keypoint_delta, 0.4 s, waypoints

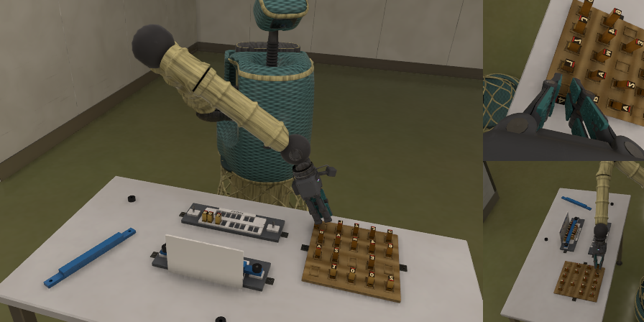R 262 763 1040, 42 90 -11, -24 -1 -97, 18. Base. Camera 1703, 1 49 87, 100 -2 0

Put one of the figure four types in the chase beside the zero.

R500472500495499484504500519 B500500500
